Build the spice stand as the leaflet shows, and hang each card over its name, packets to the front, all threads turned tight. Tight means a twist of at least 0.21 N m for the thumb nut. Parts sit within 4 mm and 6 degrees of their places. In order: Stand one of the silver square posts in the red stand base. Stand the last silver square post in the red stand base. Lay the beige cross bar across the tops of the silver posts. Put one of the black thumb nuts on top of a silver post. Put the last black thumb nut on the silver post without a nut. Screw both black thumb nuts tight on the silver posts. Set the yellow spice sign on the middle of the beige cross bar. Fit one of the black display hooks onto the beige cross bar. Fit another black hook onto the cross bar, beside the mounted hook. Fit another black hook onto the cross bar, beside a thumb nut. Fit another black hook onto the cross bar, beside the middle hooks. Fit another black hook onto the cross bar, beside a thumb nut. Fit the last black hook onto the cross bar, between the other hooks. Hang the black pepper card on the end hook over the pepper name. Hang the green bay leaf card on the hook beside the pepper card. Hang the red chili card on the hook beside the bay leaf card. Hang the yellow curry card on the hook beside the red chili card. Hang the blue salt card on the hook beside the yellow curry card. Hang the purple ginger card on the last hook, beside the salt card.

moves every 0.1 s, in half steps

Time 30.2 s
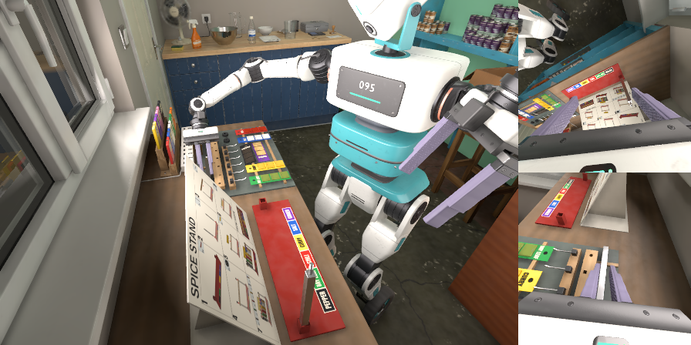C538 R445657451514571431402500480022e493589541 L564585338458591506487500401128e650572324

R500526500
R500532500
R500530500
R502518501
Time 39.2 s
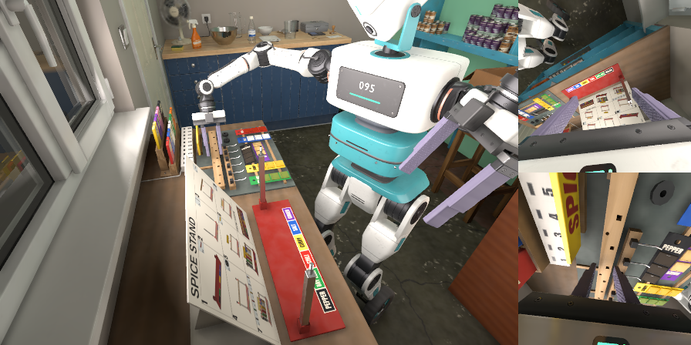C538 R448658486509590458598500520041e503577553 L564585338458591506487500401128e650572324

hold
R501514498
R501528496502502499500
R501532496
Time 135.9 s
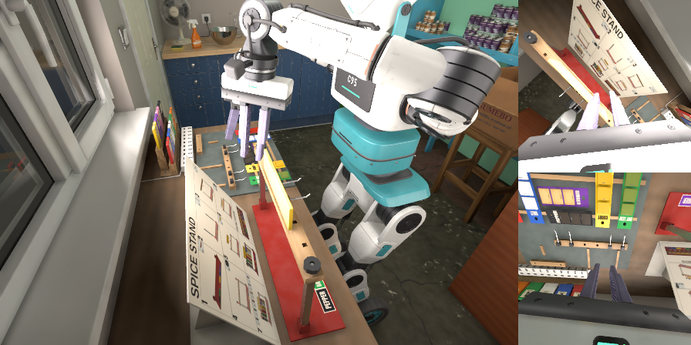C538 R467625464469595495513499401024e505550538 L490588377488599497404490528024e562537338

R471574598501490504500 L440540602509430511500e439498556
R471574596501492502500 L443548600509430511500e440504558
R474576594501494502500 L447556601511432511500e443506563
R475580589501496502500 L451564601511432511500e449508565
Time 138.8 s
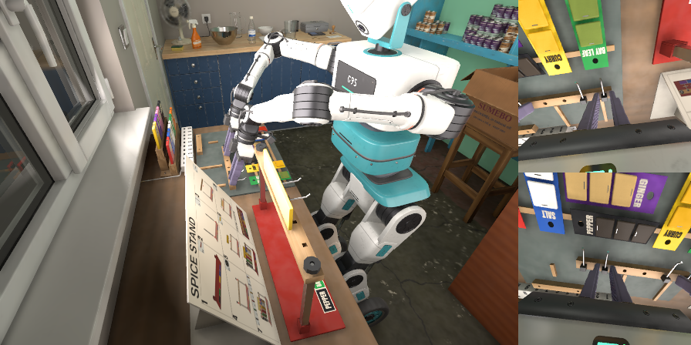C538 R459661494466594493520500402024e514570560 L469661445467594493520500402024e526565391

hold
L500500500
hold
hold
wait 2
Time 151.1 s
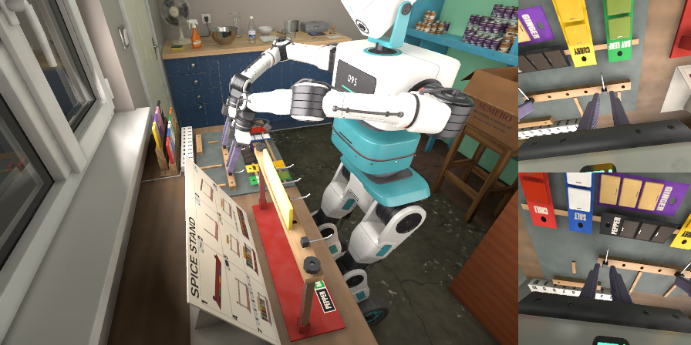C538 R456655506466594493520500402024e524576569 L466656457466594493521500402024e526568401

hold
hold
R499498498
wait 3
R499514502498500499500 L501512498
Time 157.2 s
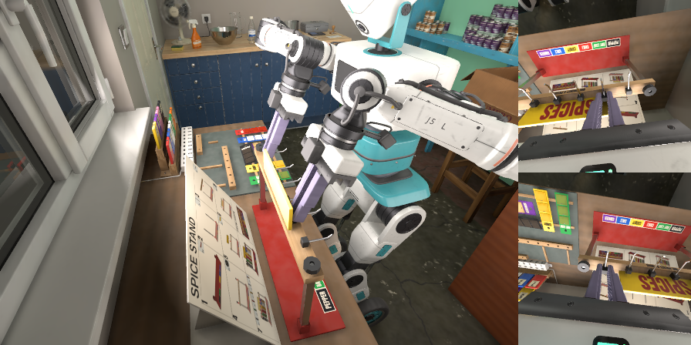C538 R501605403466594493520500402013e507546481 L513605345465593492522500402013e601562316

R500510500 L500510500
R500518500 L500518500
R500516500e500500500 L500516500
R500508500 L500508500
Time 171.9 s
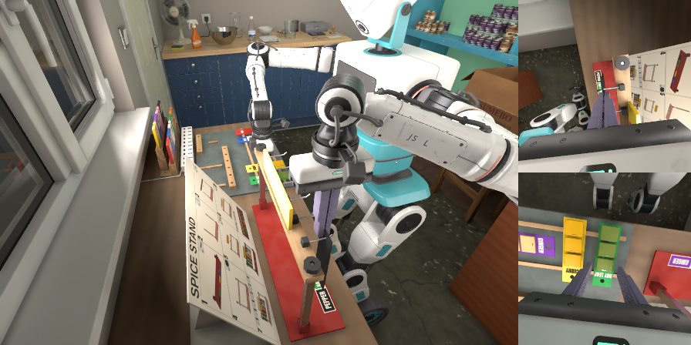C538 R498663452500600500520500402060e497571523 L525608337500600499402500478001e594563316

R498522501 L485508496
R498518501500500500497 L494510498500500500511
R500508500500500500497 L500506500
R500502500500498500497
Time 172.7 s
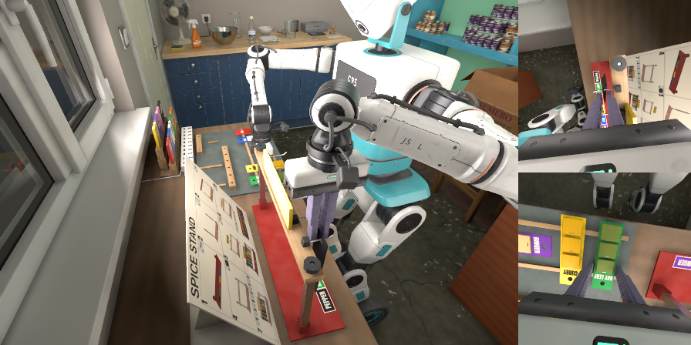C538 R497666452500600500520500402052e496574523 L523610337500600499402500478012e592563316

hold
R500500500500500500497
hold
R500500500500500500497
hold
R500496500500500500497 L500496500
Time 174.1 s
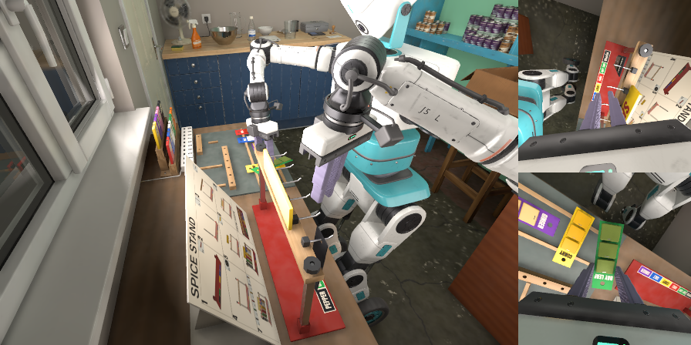C538 R501649448508598482554481418049e500570535 L527597351494599512419502441017e595561317

R524442474466444501497 L507488593526436497500
R529440471465446505497e514500533 L500490596528436495500
R529438471463446506497 L495490598531438494500
R530436469462448508497 L490488601532438490500e489486503
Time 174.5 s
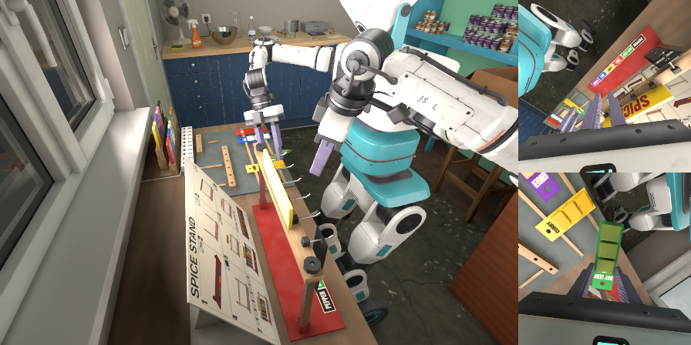C538 R507634441519590460584464459049e503571542 L528594374486595528461520410017e595560317

R530436467461450512497 L482488603532440488500
R528436466459450513497 L477488606533440486500
R526436466458452517497 L468488605533442484500
R522436467457456519497 L463486604533446484500e456474517
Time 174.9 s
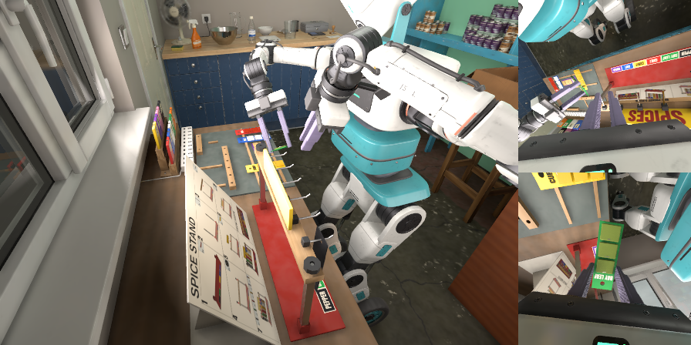C538 R513622435527579445594467499049e504575546 L524592394480590540501541409017e588555319

R517440469457458521500 L464488592529456485500e460474516
R511444470457462521497 L469488572524464488500
R506454472464470519497 L476492549517474492500
R502466478471478515497 L485496531512484495500
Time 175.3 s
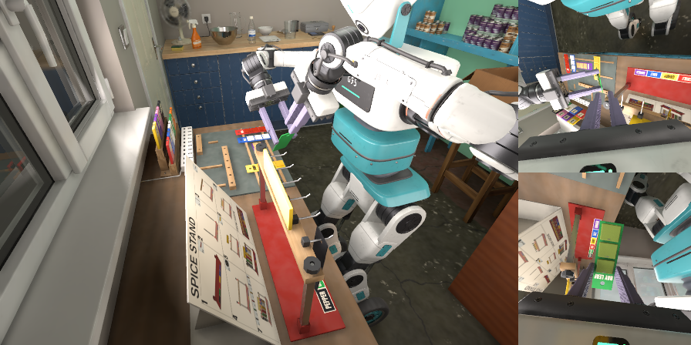C538 R516608427535563431592490537049e505580547 L517589413475583549535555424017e580550322

R500478485478484511497 L494498515
R500486492486490506497
R499492496493496504497
R501498498498500501497 L500500500
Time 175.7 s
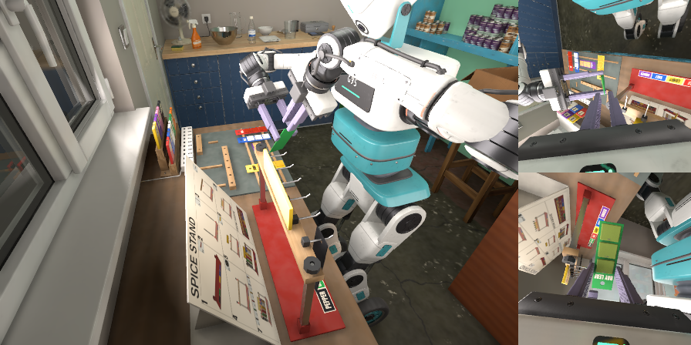C538 R516604425537557427589500545049e505582546 L516589415474582551537557427017e579550323

R500500500500500500497
R499500502500500500497
R500500500500500500497
R500500500500500500497 L499504502
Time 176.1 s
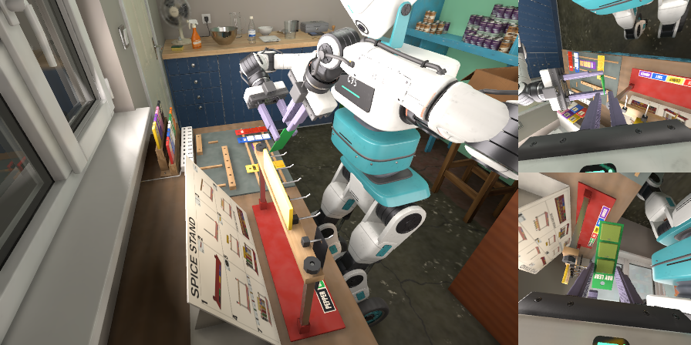C538 R516604425537557427589500545049e505583547 L516589415474582551537557427017e579550323

R500500500500500500497 L492520512
R500500500500500500497 L487536523
R500500500500500500497 L489540526498500499500
R500500500500500500497 L490532520498500499497
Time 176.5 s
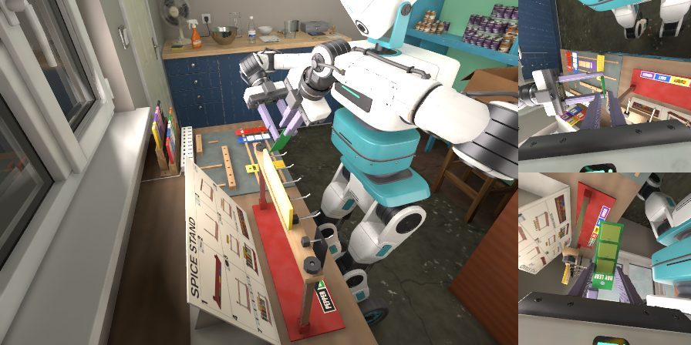C538 R516604425537557427589500545049e505583546 L514594418474582551537557427017e575551324

L495518511
R500500500500500500497
R500500500500500500497 L500500500500500500497
R500500500500500500497 L500500500
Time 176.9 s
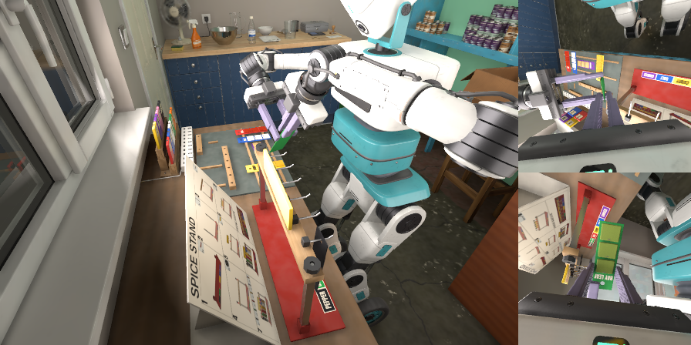C538 R516604425537557427589500545049e505583546 L513598420475583550537556426011e573551325

R500500500500500500497 L500500500500500500497
R500500500500500500497
R500500500500500500497 L500500500500500500497
R500500500500500500497
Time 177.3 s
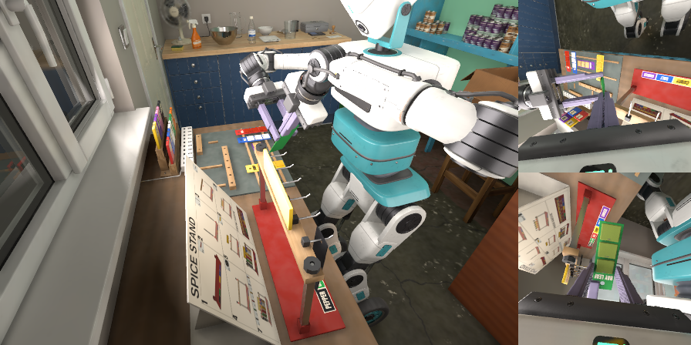C538 R516604425537557427589500545049e505583546 L513598420474583550537556426001e573551325

hold
R500500500500500500510
R500500500502500501509
hold
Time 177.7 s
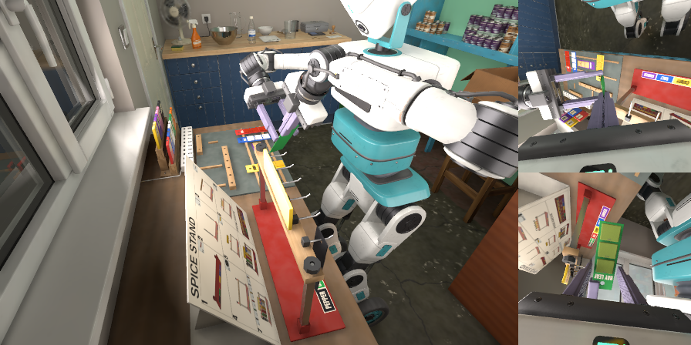C538 R516604425537557427589500545059e505583546 L513598420475583550537556426001e573551325

hold
R499498504
R490486520
R481474545503502497500e517484534 L502500499
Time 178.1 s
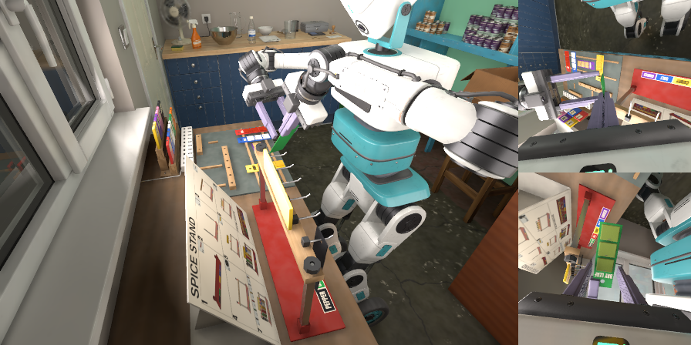C538 R514602428537558427589500545058e506582548 L513598420475583550537556426001e573551325

R473482573513510491503e527474545 L508498488495506503500
R469498597525518486500e538474558 L516498473490516507500
R464510613532526482500e544476558 L527498456485526510500e530504488
R462516620537530479500e547480555 L535498441480536513500e542504483
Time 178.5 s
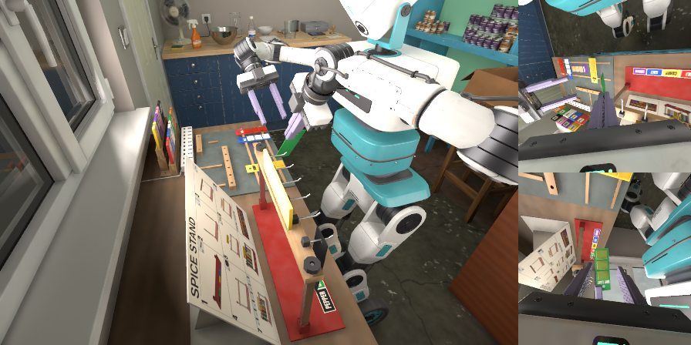C538 R507602450533567433594482529061e514577560 L518597413476585546522551417001e577552323

R462524622539532480503e544482550 L541496426473544513500
R462532622538534482500e542488543 L545498415469550514500
R460538622538538484500e543490539 L544498410469554514500
R460544620540540484500 L540500409470558512500
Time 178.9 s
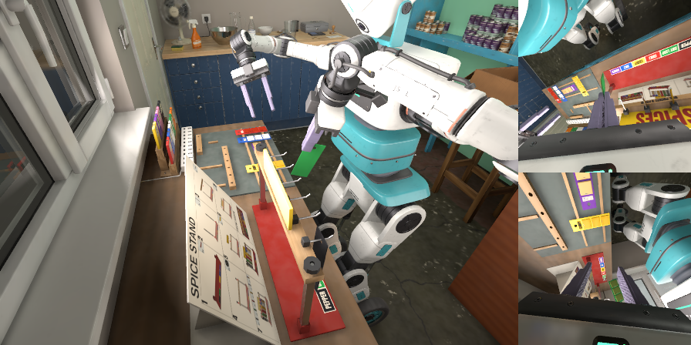C538 R499609476526580445594466495061e524574570 L527597395482592535483532407001e588554319

R463550618539540486500 L534502410470558510500
R461554618537542487500 L525504409471558508500
R461558618536544489500 L518504414473560507500
R463560616536546491500 L513508416474560505500
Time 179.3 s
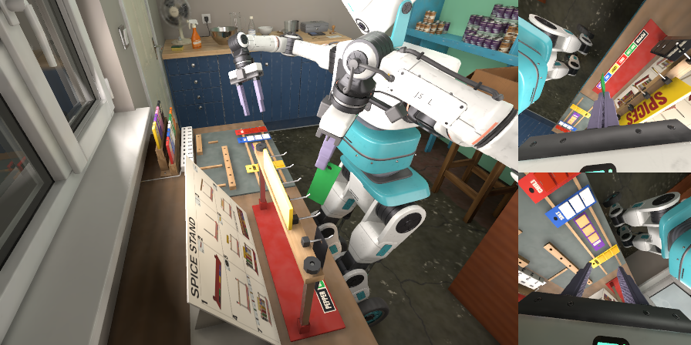C538 R491619499520589459585463461061e533574576 L532597378488596524446514417001e595558317

R464564613535548493500 L504514420475560501500
R465568609534548497500 L496516424475560501500
R468574607534548499500 L490518433475560499500
R469576603531550500500 L487520442478556498500
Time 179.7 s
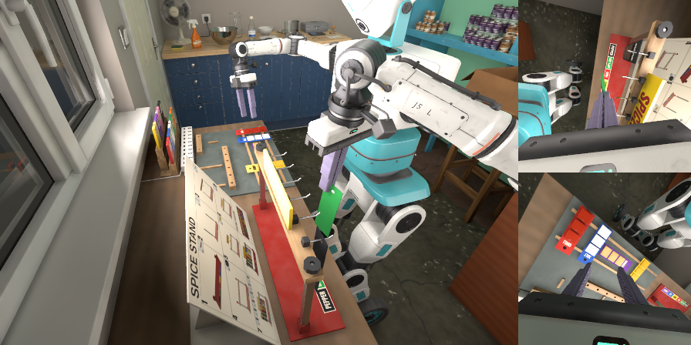C538 R483636526510597479559477422061e539575579 L531601360496599509412501452001e595560316

R471580598530552504500 L486520454483548495500
R476584593528550506500 L485518465487538496500
R483580576525544507500 L490514476490526497500
R490570557521536508500 L494508486494516498500
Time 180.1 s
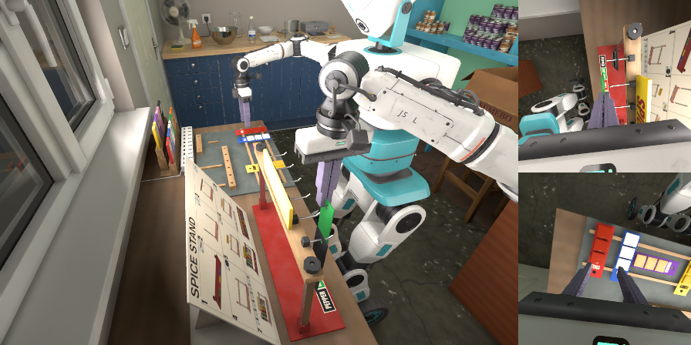C538 R479651543503600494531493405061e543576581 L529604354500600502403500475001e591561317

R494558536513524506500 L496504493496508499500
R497544518505512504500
R499526504 L500500500499500502500
hold
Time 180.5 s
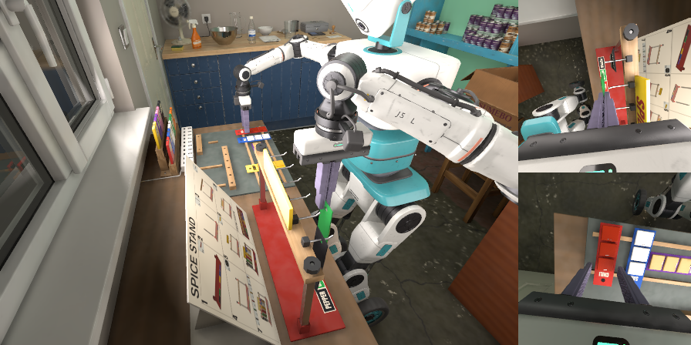C538 R478661548500600500520500402061e544577581 L529605353500600500402500478001e591561317

hold
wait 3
R500498500
hold
hold
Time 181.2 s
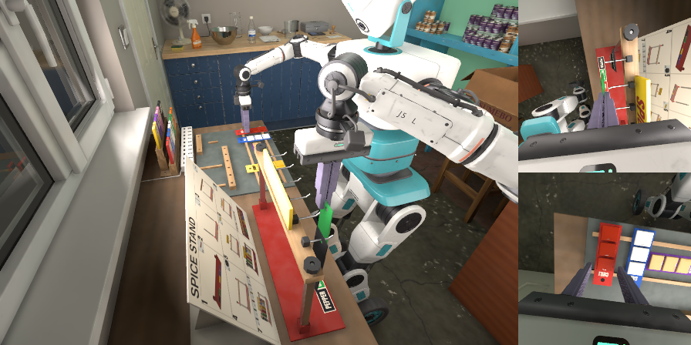C538 R478661548500600500520500402061e544577581 L529605353499600500402499478001e591561317

hold
L488506499501502498500
L476514495
L474516495
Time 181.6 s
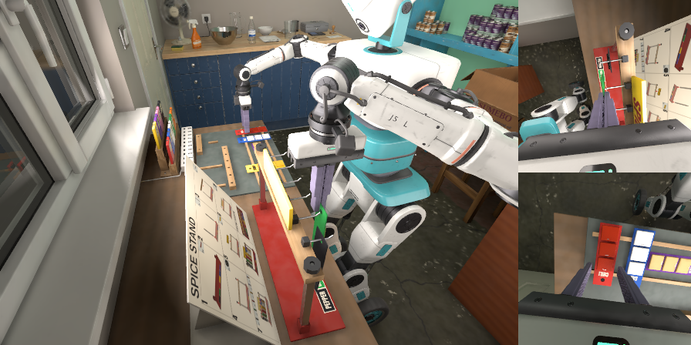C538 R478661548500600500520500402061e544577581 L526606352500600501402500479001e589561317

L478514496
R500510500 L478510496
R498520499 L476508495
R498522499 L485508496
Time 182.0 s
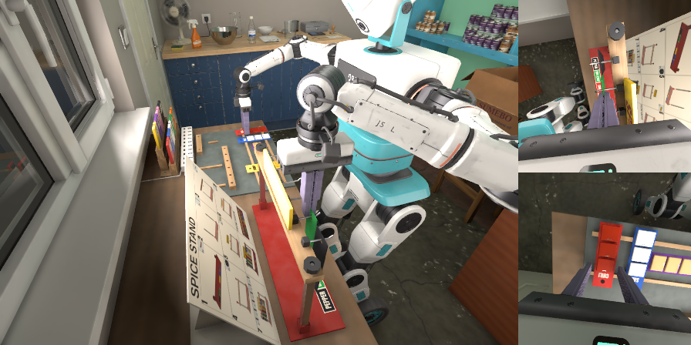C538 R478664548500600500520500402061e543577581 L521609351500600501402501479001e586561318

R498518499500500500497 L494510498498500499511
hold
R500504500500500500497
hold
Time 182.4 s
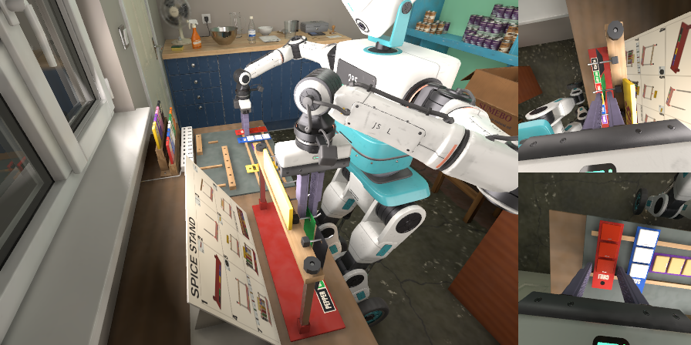C538 R478666547500600500520500402060e542578581 L520610351501600500402501479012e585562318

R502500501500500500497
R500500500500500500497
R500500500500500500497
R500500500500500500497
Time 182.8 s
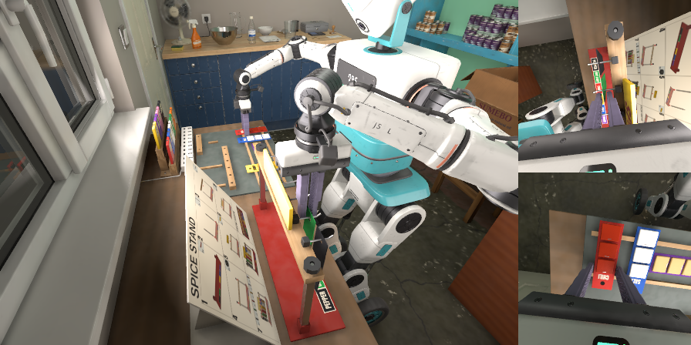C538 R478666547500600500520500402052e542578581 L520610351501600500402501479012e585562318

R500500500500500500497
R500500500500500500497
R500500500500500500497
R500500500500500500497
hold
R500500500500500500497
R500496500500500500497 L500496500
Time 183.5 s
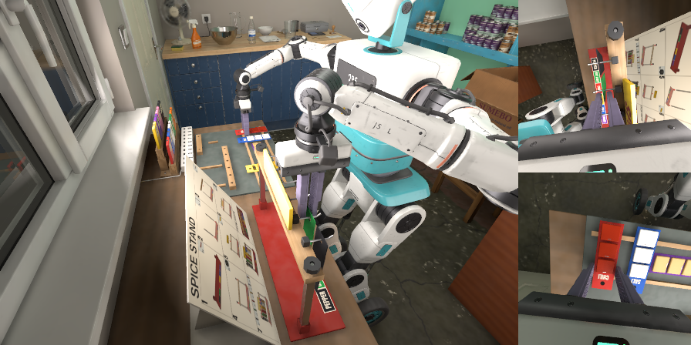C538 R478666548500600500520500402049e542578581 L520610351501600500402501479012e585562318

R500474500500498500497 L500472500
R504448495500496500497 L499448502501496502505
R517430478493484496497 L500448508507480504500
R531422457485470494497 L499458518512464503500
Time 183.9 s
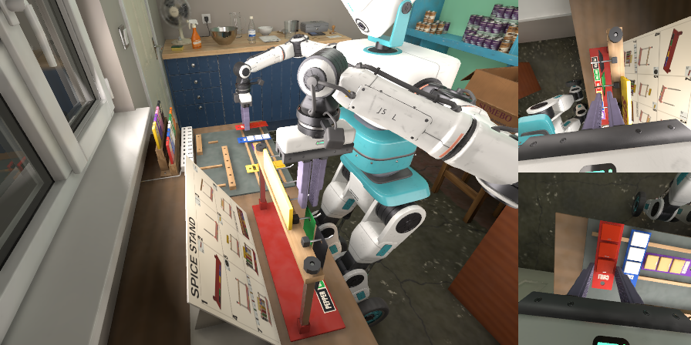C538 R479656545501600498525497403049e544576581 L520602352499600502404499473012e584559318

R538424430479458492497 L497462526516450502500
R543430406475452493497 L495458534520440503500e510484501
R541438389472450494497 L496456545522436502500
R541448383472452496497 L495454555525436501500
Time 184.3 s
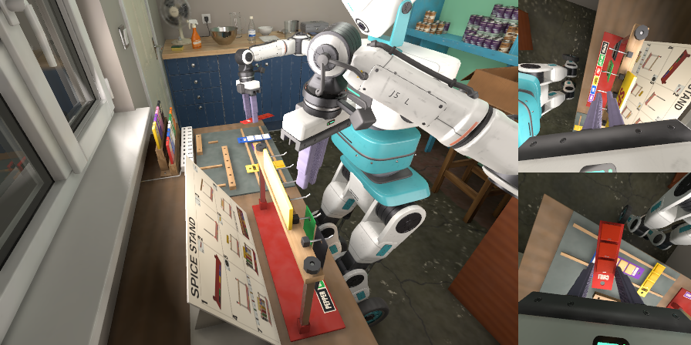C538 R488640526509598482556480419049e544575581 L520592359493599514424504436017e586556319

R538456380471454498497 L494458567525438499500
R536458377469454500497 L495464577528438495500
R535460375468454503497 L494472588529438494500
R533462376467456505497e455502475 L493482592529438492500e496484505
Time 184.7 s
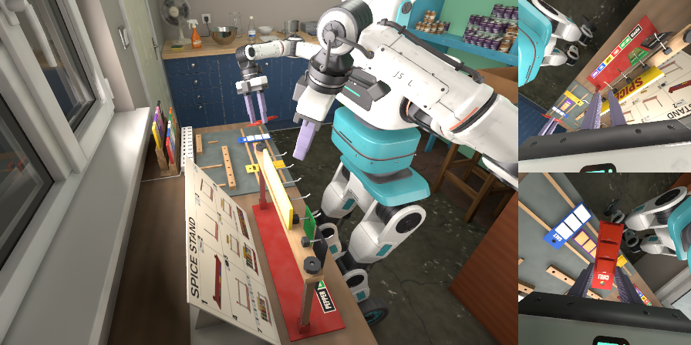C538 R496631500517592465580466450049e536577577 L518584376485595529461521410017e585554320

R533462376467458507497 L493494598530440488500
R531462376466460509497 L494502602533440486500
R533462376464460511497 L494512602533442484500
R531460376463460513497 L493520598534448483500
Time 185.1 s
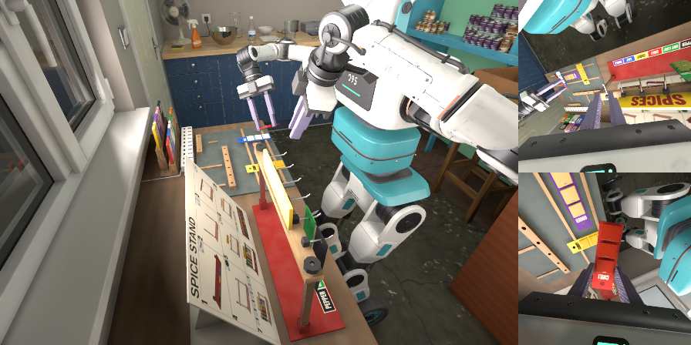C538 R503624476524585452591464482049e525578570 L517584395479589540501541409017e582552321

R531456376462460516497 L495522586530456483500e486494506
R530456378460462518497e450512449 L495520569524464488500
R532454380460464518497 L497514549517474492500
R529454383459466520497 L498508529512484495500
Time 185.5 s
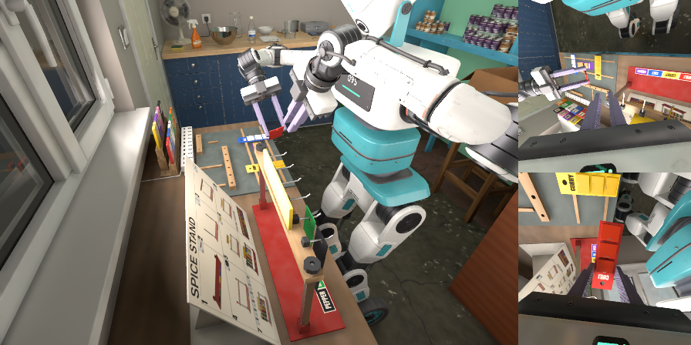C538 R511613446532571437595478524049e513582558 L516589413475583550534556424017e579551322

R524456399462472518497 L498504514
R519464418468478516497 L499502504502498499500
R512474441478486512497
R508484463485492508497
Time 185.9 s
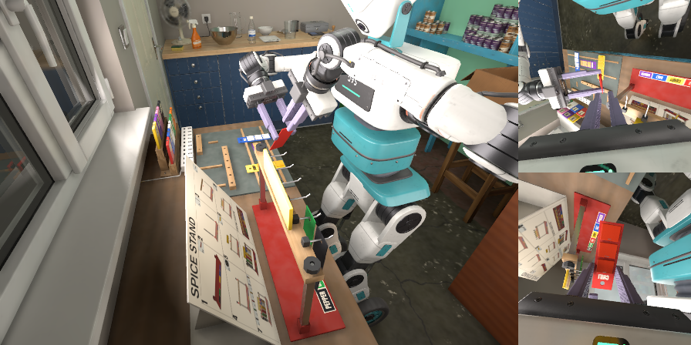C538 R515605427537559428590497543049e506586546 L516589415474582551538557427017e579551322

R503492482493496504500
R501498496
hold
hold
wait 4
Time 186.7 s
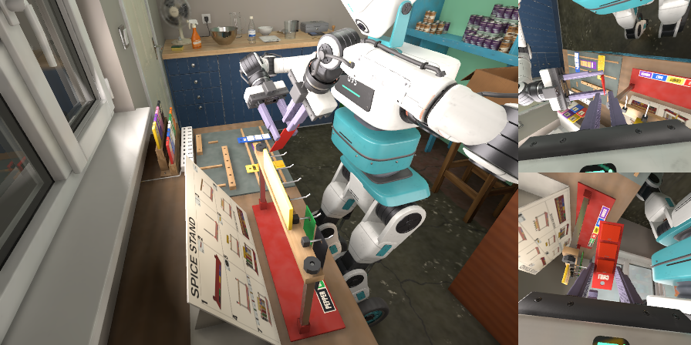C538 R516604425537558427589500545049e505587545 L516589415474582551537557427017e579551322

hold
R500502500 L495520511499502502500
L490538522501502502500
L489540524
